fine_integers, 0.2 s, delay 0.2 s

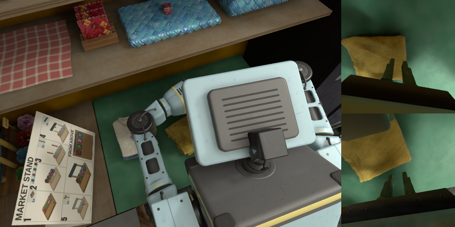R 368 -35 91, 1 0 -100, 3 -100 0, 23. L 494 -31 91, 0 1 -100, 2 -100 -1, 21. Base. Camera 19 250 980, 50 -13 -86, -31 -95 -4
36766,-3524,9052,31405,416,163,2343,49370,-3104,9125,-31355,-328,26,2062,0,0,0

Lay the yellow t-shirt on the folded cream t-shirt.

38096,-4529,8140,31851,1849,30,4461,50738,-2886,8242,-30819,-1685,147,4473,-4,0,-20
